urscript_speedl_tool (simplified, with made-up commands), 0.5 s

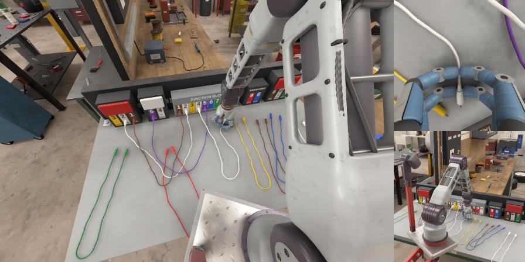R 147 595 457, 1 100 1, -89 0 46, 0, tips 18 -8 131, 18 7 132, -18 12 130, -18 -12 130. Base. Head 16 55. Camera 594, 0 82 57, 100 0 0

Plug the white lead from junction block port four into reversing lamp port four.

speedl(in_tool([0.005, 0.006, -0.025, 0.00, 0.00, 0.00]), a=5)
rq_move(255)
set_thumb([0.000, 0.027, -0.022])
set_index([0.000, -0.035, -0.035])
set_middle([0.000, -0.036, -0.031])
set_ring([0.000, 0.036, -0.033])
set_base([0.000, 0.000, 0.000])
set_head([0.00, 0.00])
